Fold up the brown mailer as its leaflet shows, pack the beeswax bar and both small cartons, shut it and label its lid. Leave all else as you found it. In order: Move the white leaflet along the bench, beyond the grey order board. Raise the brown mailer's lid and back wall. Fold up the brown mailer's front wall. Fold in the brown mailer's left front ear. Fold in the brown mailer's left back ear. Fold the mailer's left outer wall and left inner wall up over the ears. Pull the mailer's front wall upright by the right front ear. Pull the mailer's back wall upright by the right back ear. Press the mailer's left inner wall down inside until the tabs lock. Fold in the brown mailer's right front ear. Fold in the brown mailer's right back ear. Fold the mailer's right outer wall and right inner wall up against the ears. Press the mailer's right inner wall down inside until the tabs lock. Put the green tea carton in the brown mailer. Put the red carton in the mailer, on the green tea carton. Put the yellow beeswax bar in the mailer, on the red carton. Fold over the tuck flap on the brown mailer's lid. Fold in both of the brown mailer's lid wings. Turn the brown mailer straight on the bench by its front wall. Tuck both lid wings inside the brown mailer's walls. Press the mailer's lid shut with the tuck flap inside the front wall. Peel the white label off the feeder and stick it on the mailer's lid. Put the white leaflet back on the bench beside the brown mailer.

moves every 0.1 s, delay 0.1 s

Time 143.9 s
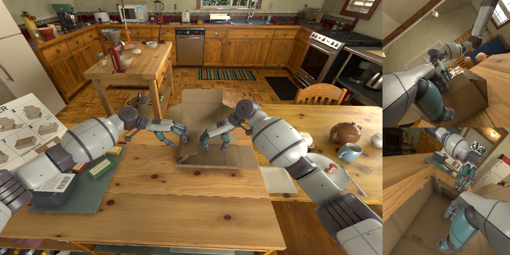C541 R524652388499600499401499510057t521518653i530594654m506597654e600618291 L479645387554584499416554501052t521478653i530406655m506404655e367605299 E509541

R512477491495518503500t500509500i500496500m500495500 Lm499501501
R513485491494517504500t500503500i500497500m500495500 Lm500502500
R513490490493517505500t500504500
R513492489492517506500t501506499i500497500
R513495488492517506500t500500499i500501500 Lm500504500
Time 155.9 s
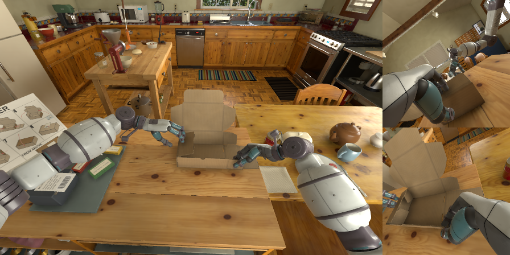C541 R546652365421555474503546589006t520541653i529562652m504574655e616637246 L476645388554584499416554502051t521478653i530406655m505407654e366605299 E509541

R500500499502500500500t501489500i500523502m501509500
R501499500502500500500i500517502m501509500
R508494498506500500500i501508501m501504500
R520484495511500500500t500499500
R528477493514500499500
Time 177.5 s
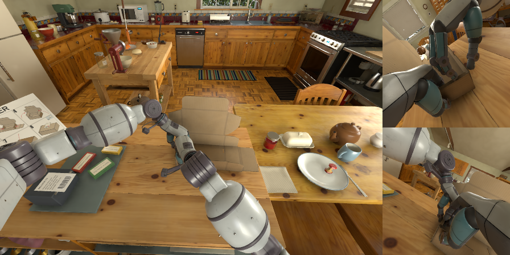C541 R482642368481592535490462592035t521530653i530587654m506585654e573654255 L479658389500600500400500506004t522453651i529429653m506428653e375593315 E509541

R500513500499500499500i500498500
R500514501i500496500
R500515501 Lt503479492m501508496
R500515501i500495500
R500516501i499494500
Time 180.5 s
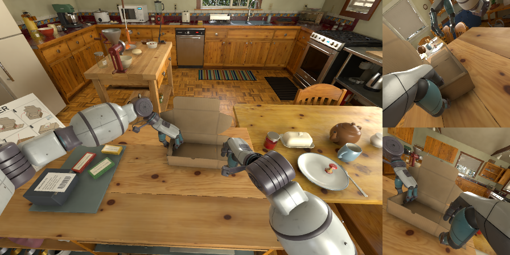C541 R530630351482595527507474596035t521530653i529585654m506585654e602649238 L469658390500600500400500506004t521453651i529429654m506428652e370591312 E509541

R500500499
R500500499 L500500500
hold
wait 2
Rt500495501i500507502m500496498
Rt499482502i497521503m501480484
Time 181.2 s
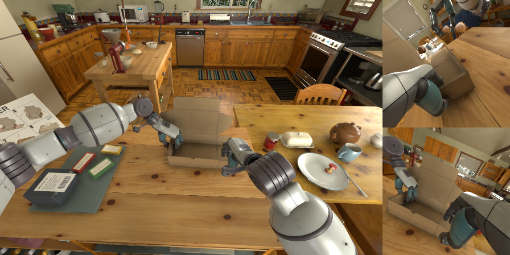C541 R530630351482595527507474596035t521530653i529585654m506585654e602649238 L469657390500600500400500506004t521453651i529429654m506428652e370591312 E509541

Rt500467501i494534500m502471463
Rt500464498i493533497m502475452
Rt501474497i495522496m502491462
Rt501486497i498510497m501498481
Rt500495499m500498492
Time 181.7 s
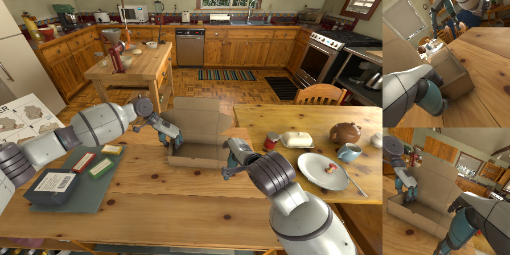C541 R530630351482595527507474596079t521491653i522626654m508554604e602649238 L469657390500600500400500506004t521453651i529429654m506428652e370591312 E509541

Ri500502499m500499494
Lm501511494
Rm500501497
Rt500502501i499497501 Lt502488496i500510496m500507496
Rt500506501i499494500 L501499500500501500500t500498499i500502499m499501499
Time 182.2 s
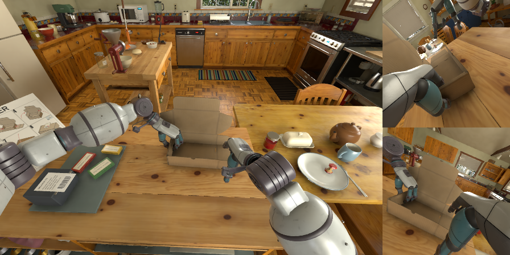C541 R530630351482595527507474596082t521486652i522625654m508554593e602649238 L469658390500600500400500506004t522453651i529429654m507428652e370591312 E509541

Rt500509501i500491500 Lt500501500i500499500m499499500
Rt500511501i500492499 L500499501m500499500
Rt500511500 L500499501500501500500i500499500m500499500
Rt500507499i500495499 L500498501t500501500m500499500
Rt500504499i500493500 L500498501t500504500i500496500m500496500
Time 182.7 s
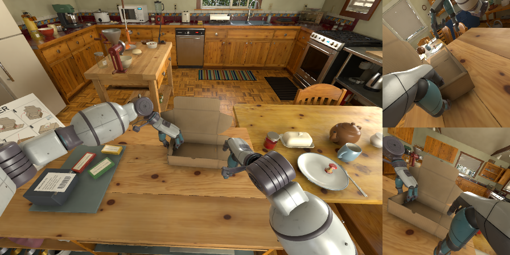C541 R530630351482595527507474596061t522501654i521612655m508554593e602649238 L470657390500600500400500508008t521455652i529427654m506426652e370591313 E509541

Rt500505500i500490496 Lt500511501i500490500m500491501
Rt500508500i501490490 L500499501500501500500t500514501i500486500m500488501
Rt500509498i501494492 L500499501t500514501i500487500m500486501
Rt500510492i501496492 L500490501t500513501i500489501m500487501
Rt502511486i501497494 L500470498t500512501i500490501m500488501e494486502
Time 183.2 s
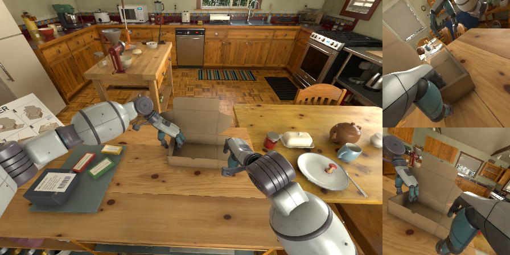C541 R530630351482595527507474596046t522510653i523598646m508554593e602649238 L469656390500600500400500509035t521469653i529413654m506414654e371591313 E509541

R501500500t502509495i500496499m500500499 L502454496500500499500t500510500i500492500e492480503
R503502498501500501500t500498502i500500499m500501500 L507453494e494482504
R507508497502500502500t499500497i500500498 L518466491499500499500e502490507
R514513496503500504500t499503498i500497499m500500499 L535482490e513498511
R517518499503499505500t500512496i501491499m500500496 L543499490e520505513
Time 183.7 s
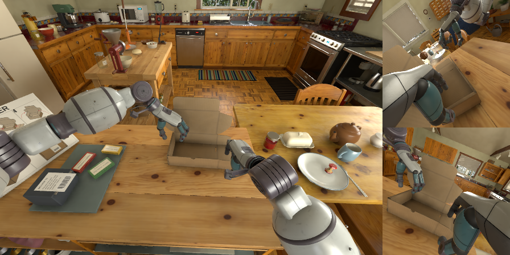C541 R532632351480594528507472596035t523520644i523595641m508555593e604649235 L475637388502600500400502508060t521482653i529402654m506402654e369584315 E509541

R513526505502499504500t500499497i500501499m500499500 L535517492
R505531513502500502500t500499499i500501499m500500501 L521530495
R499533520t500502499i500498499m500500499 L509539498
R496530520t501498498i500502500m500500501 L503542498
R497520514500500500500t501498497 L500535499
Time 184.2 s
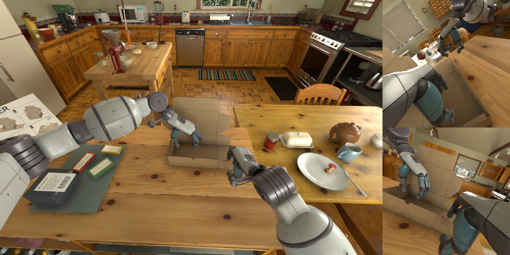C541 R535646356476592531508470595027t523525641i524591640m508555591e606649225 L488650385501600499400501509060t521482653i529402654m506402654e377590319 E509541

R499510507i499505500 L501523499e502507498
Rt500498499 L501511500
Ri500501500
hold
hold
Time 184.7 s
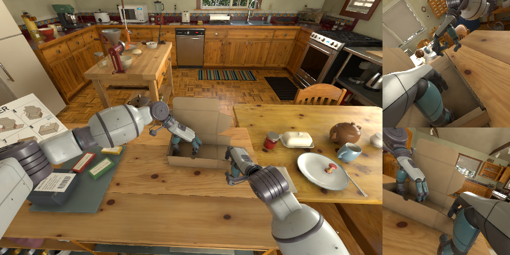C541 R535650359476592531508470595033t524521638i523595640m508554593e603650225 L488658384501600500400502509060t521482653i529402654m506402654e378594317 E509541

hold
hold
R500500501
hold
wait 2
L500501501
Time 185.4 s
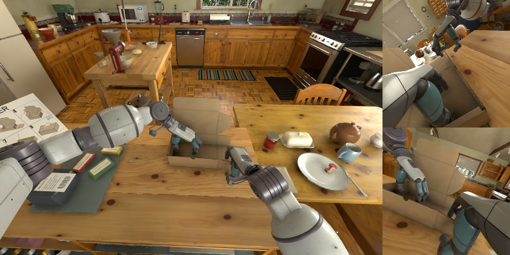C541 R535650359476592531508470595034t524521638i523595640m508554593e603650225 L488658384502600500400502509060t521482653i529402654m506402654e378594317 E509541

L500504500
L500507500
L500507500
L500507500
L500509500
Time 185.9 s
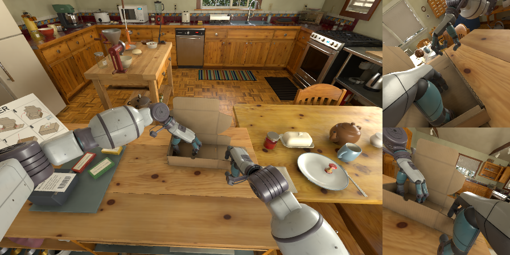C541 R535650360476592531508470595034t524521638i523595640m508554593e603650226 L488659385501600500400501509060t522482653i529402654m506402654e378595317 E509541

L499511500
hold
L499511500t500499501
hold
Li501499500
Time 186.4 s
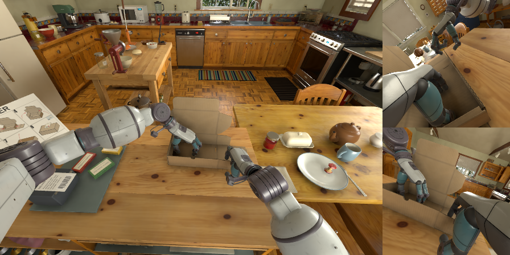C541 R535650360476592531508470595034t524521638i523595640m508554593e603650226 L488660385500600500400500509060t521483653i529402654m506402654e379595318 E509541

R502500508500499501500
R507501524498497504500 L499513500
R509503538497495508500 L499515501
R505505544495493511500 L499517501i500500501
R498507542495492513500 L498519500
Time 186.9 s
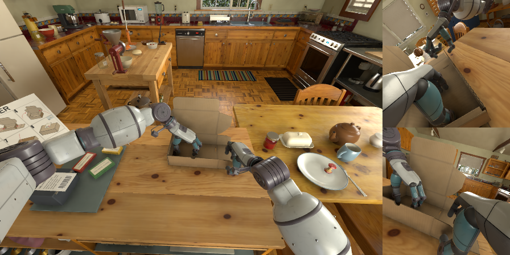C541 R536651370467591527505474596034t524521638i524596640m508554593e606648233 L488660386499600500400499509061t522483653i530402654m506402654e379595319 E509541

R490507536495491514500 L498520500
R485509529495491515500 L498521500t499498500
R481509524496491514500
R476509519496491513500t500501500 Lt499497500i499498500
R470507513496492512500
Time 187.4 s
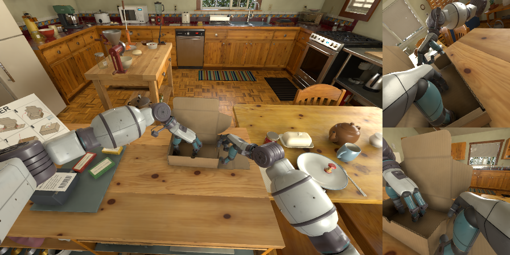C541 R528655384443582511493483598034t523520638i524596640m508554593e607643249 L488660386500600500400500508061t522484653i530403655m506402654e380595319 E509541

R479504508496495510500 Lt499496501
R512497505496500507500 Li499497500
R543491504495504505500
R557489504495506504500t501500500 Lt499496500
R555492508494507504500
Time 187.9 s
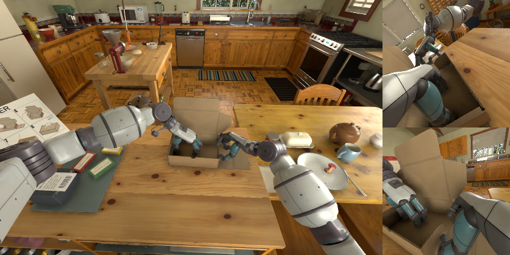C541 R532653386432573503493489599033t523521638i524596640m508554593e608641253 L488660386499600500400499509061t521483654i530402654m506401654e380595319 E509541

R548497517492510505500
R536501527492510505500 Li500498501
R517504538493505504500
R497504537495500503500 Li500498501
R479504519497496502500
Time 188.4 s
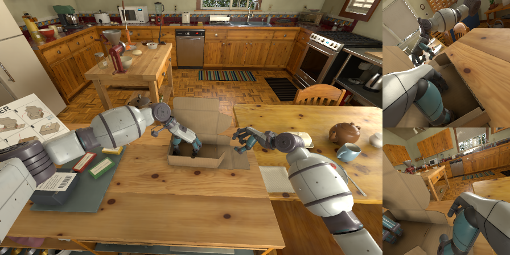C541 R550651397426567503505502600033t524521638i524596640m508554593e612637257 L488660386500600500400500509061t521483653i530402655m506402654e380595319 E509541

R474506497500493500500
R481507481502488499500 Lt499495500
R490507474502484499500
R492508473502483499500
R487510475502487499500i500499500
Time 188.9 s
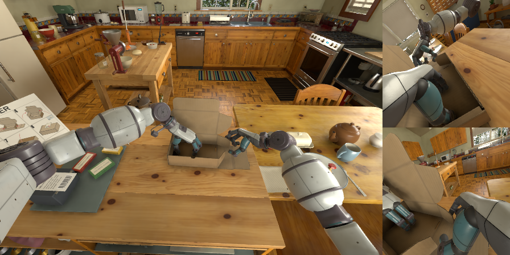C541 R541653390427568489485500599034t524521638i523597640m508554593e609637261 L488660386500600500400500509061t521483653i530402655m506402654e380595319 E509541

R477511479502497499500
R471510485502507499500
R473508495502514499500
R477505504502517500500i500499500 Li499498500
R478504508502517500500
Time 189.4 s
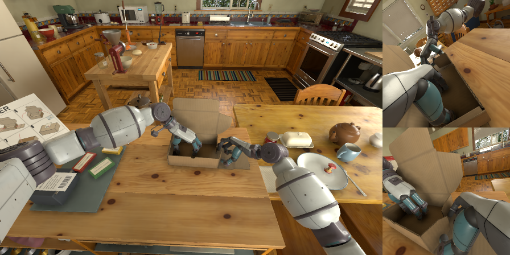C541 R529658382429570497492496600033t523521638i523595640m508554593e608641252 L488660386500600500400500509061t521483653i530402655m506402654e380595319 E509541

R476503508501514500500 Lt499494501
R474502508501508500500
R482500505500504498500t503499500i500501500 L499522500
R509495502499503492500t505498500 Lt499493500i500497500
R534490500500501488500
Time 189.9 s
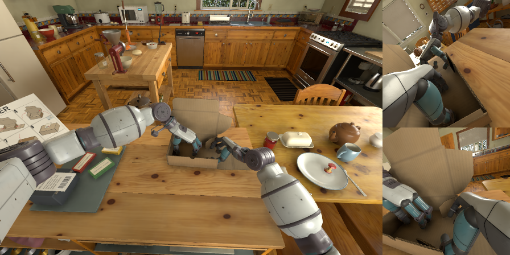C541 R520657384429570509507495600031t521523638i524594640m508554593e598648249 L488660386499600500400499509061t522484654i530402655m506402654e379595319 E509541

R542489501501497488500t502497500i500501500
R534493503501492489500t500499500
R524494506502488491500t499500500 L499522500
R517496507503486492500 Lt499493499
R514498507504484493500
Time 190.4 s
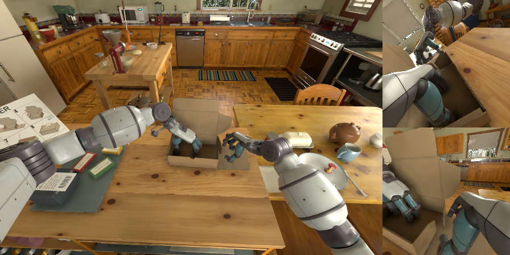C541 R537652384445583505495490599034t524520638i523595640m508554593e611639252 L488660386499600500400499508061t522483654i530401654m506402654e380595319 E509541

R513497508505483493500
R512497508504482494500 Li499499500
R511497508504482494500 Lt498493500
R510498508504483494500 Li499500501
R510498507504483494500
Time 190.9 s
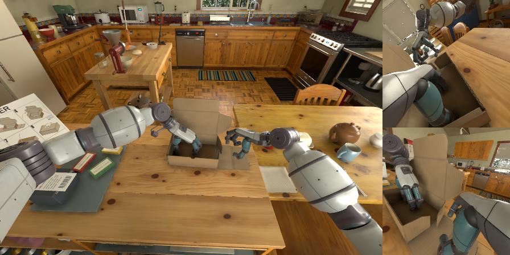C541 R544650386456590498463484591033t524521638i524595640m508554593e619630260 L488660386499600500400499509061t521483653i530401654m506402654e380595319 E509541

R510499507504483494500
R510500506505482494500
R510502504505482495500
R510503503505483495500 Lt499492500
R510506501505483496500
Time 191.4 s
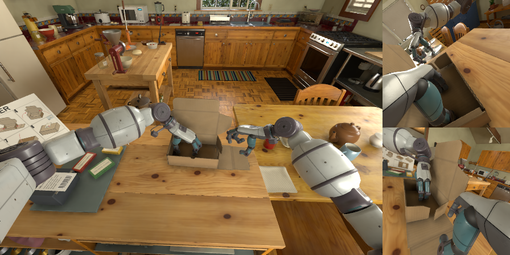C541 R550649387467594494434481573033t524521638i524595640m508554593e621623267 L488660386500600500400500509061t521483653i529402655m506402654e380595319 E509541

R509507500506482497500 Li500499500
R509509498506482497500
R509510497506482497500
R509511497506482497500 Lt499492500i501500500
R509511497506483498500
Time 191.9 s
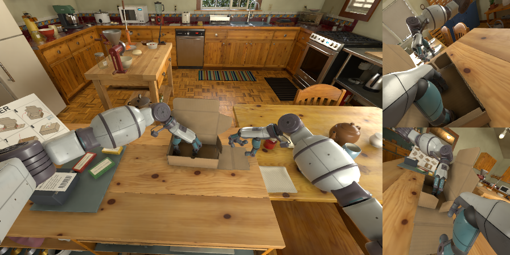C541 R554652385474596497415479549033t524521638i524595640m508554593e621621271 L488660386500600500400500508061t521483653i530401655m506402654e380595319 E509541

R509511496506483498500
R510511496506482497500 Lt498491500i500501500
R510511496506482497500
R508509497505485498500
R504506500502492499500
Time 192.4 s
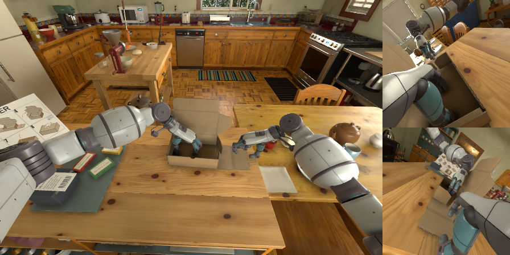C541 R560657381479598502403479513033t524521638i524595640m508554593e620620273 L488660386499600500400499508061t522483653i530401654m506402654e380595319 E509541

R501503502
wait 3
Li499502501
R500504504
R500505505
R500505505 Lt498490499
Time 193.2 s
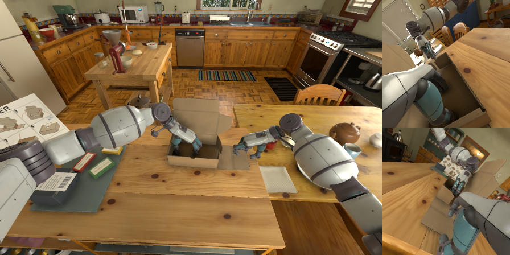C541 R560657381479598502403479509033t524521638i524595640m508554593e620619274 L488660386500600500400500508061t521483653i530402655m506402654e380595319 E509541

hold
Li500501500
hold
R500502503499501500500
R500501504496506501500
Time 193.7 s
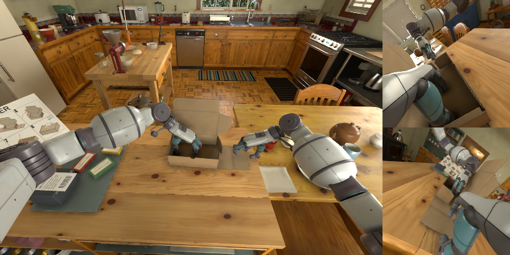C541 R560658382479598502403479509033t524521638i524595640m508554593e620619275 L488660386500600500400500508061t521483653i530401655m506402654e380595319 E509541

R498499506493513502500 Li500502500
R498498507491517503500e504501493 Lt498490500
R498498507491517504500e505501492
R498499506492517504500
R497500506492517504500 Li500502499
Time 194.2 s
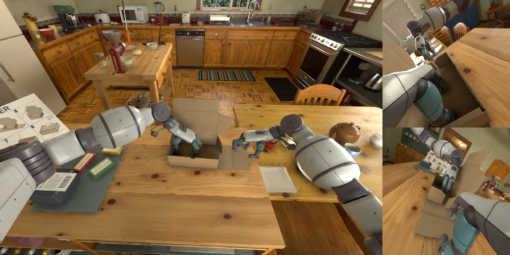C541 R559656383474597495409478535033t524521638i524595640m508554593e621620273 L488660386500600500400500508061t521483653i530401655m506402654e380595319 E509541

R498498506492517503500
R497498506492517503500 Lt499489499
R497499506492517503500 Li500502500
R497499506491517504500
R498499506492517504500
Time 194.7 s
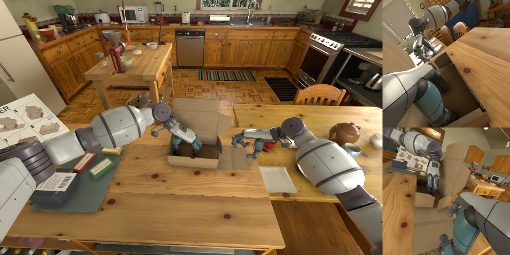C541 R557654384467594490424480562033t524521638i524595640m508554593e622621268 L488660386499600500400499508061t521483653i530401654m506402654e380595319 E509541

R497499505492517504500
R496501504493518504500 Li500503501
R495502503494518505500
R494504502494517506500
R494504501495517506500 Li500503500
